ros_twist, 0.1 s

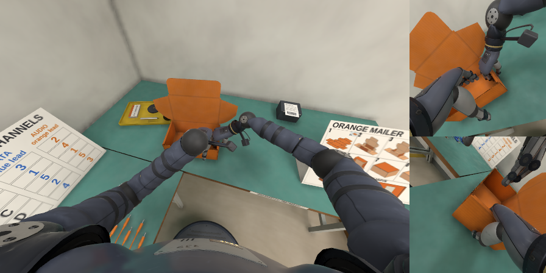R 544 -31 22, 3 6 -100, -8 99 6, 3, tips 15 38 123, 20 57 125, 4 56 124, -13 55 122, -28 56 109. L 455 25 143, 7 0 -100, -99 9 -7, 89, tips 15 6 124, 22 -96 127, 4 -100 126, -13 -100 122, -27 -97 106. Base. Head 5 52. Camera 124 4 630, 62 5 -78, 8 -100 0

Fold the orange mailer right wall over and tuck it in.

right_twist: {linear: {x: 0.003, y: -0.028, z: 0.083}, angular: {x: -0.03, y: 0.00, z: 0.09}}
right_gripper: {position: 0.000}
right_thumb: {thumb_x: 0.000, thumb_y: 0.000, thumb_z: 0.000}
right_index: {index_x: 0.000, index_y: 0.000, index_z: 0.000}
right_middle: {middle_x: 0.000, middle_y: 0.000, middle_z: 0.000}
right_ring: {ring_x: 0.000, ring_y: -0.009, ring_z: 0.001}
right_little: {little_x: 0.000, little_y: 0.000, little_z: 0.000}
left_twist: {linear: {x: 0.031, y: 0.226, z: 0.067}, angular: {x: -0.03, y: 0.05, z: 0.48}}
left_gripper: {position: 0.096}
left_thumb: {thumb_x: 0.000, thumb_y: 0.000, thumb_z: 0.000}
left_index: {index_x: 0.000, index_y: 0.000, index_z: 0.000}
left_middle: {middle_x: 0.000, middle_y: 0.000, middle_z: 0.000}
left_ring: {ring_x: 0.000, ring_y: 0.000, ring_z: 0.000}
left_little: {little_x: -0.001, little_y: -0.009, little_z: -0.007}
cmd_vel: {linear: {x: 0.000, y: 0.000}, angular: {z: 0.00}}
head: {pan: 0.00, tilt: 0.00}
